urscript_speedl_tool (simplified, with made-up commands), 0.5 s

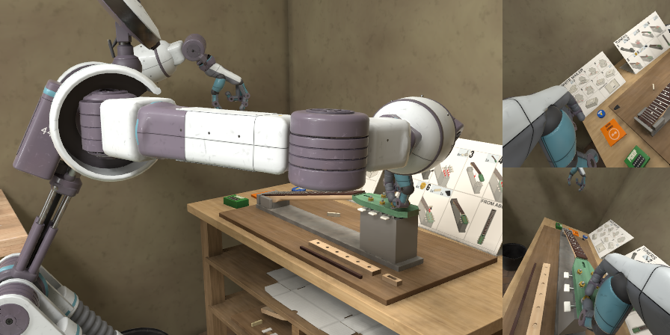R 341 392 1225, -8 99 9, -7 -9 99, 0, tips 24 44 133, 27 72 135, 9 55 82. L -82 215 1881, 1 100 0, -94 0 -35, 42, tips 22 -16 147, 21 -101 148, 9 -55 93. Base. Camera 566, -1 23 97, 100 4 0

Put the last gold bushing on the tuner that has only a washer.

right: speedl(in_tool([-0.001, -0.001, 0.007, 0.00, 0.00, 0.02]), a=5)
right: rq_move(255)
right: set_thumb([-0.002, -0.010, 0.004])
right: set_index([-0.001, 0.009, 0.003])
right: set_middle([0.000, 0.001, 0.000])
left: speedl(in_tool([0.000, 0.000, 0.000, 0.00, 0.00, 0.00]), a=5)
left: rq_move(166)
left: set_thumb([0.000, 0.000, 0.000])
left: set_index([0.000, 0.000, 0.000])
left: set_middle([0.000, 0.000, 0.000])
set_base([0.000, 0.000, 0.000])
